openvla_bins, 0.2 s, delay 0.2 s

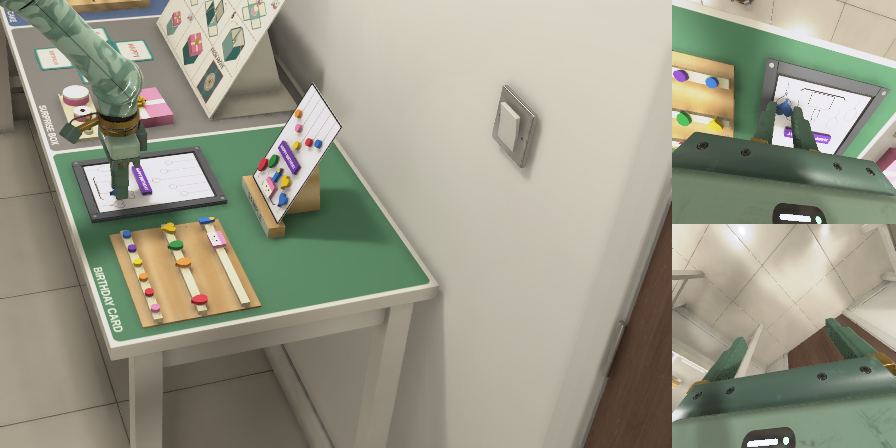R -159 398 943, -10 80 60, 14 -58 80, 110. L -372 -63 1829, -10 80 60, -37 -59 72, 22. Base. Camera 1941, 10 -80 -60

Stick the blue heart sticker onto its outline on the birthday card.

128 128 128 128 128 128 255 128 133 132 127 129 127 41 128 128 128
